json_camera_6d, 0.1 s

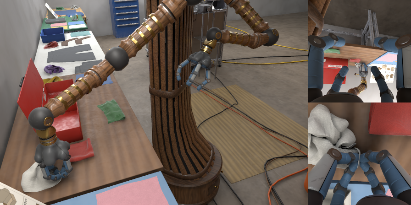R -389 300 952, 4 86 51, 94 15 -32, 5, tips 0 -14 175, 11 0 173, 1 11 174, -12 -2 173. L 193 -110 1257, -44 88 14, 89 45 -3, 100, tips 0 60 179, 60 0 179, 0 -59 179, -60 0 179. Base. Camera 1599, -3 -86 -51
{"right": {"position": [-0.389, 0.300, 0.952], "rotation": [0.352, -0.485, 0.800, 0.935, 0.150, -0.321], "gripper": 0.005, "thumb": [0.000, -0.014, 0.175], "index": [0.011, 0.000, 0.173], "middle": [0.001, 0.011, 0.174], "ring": [-0.012, -0.002, 0.173]}, "left": {"position": [0.193, -0.110, 1.257], "rotation": [0.086, -0.111, 0.990, 0.891, 0.452, -0.027], "gripper": 0.100, "thumb": [0.000, 0.060, 0.179], "index": [0.060, 0.000, 0.179], "middle": [0.000, -0.059, 0.179], "ring": [-0.060, 0.000, 0.179]}, "base": [0.000, 0.000, 0.000]}

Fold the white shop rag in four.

{"right": {"position": [-0.389, 0.301, 0.952], "rotation": [0.354, -0.485, 0.800, 0.935, 0.151, -0.322], "gripper": 0.000, "thumb": [0.000, -0.007, 0.172], "index": [0.001, 0.000, 0.168], "middle": [0.000, 0.000, 0.168], "ring": [0.000, 0.000, 0.168]}, "left": {"position": [0.193, -0.110, 1.257], "rotation": [0.086, -0.111, 0.990, 0.891, 0.453, -0.027], "gripper": 0.100, "thumb": [0.000, 0.060, 0.179], "index": [0.060, 0.000, 0.179], "middle": [0.000, -0.060, 0.179], "ring": [-0.060, 0.000, 0.179]}, "base": [0.000, 0.000, 0.000]}
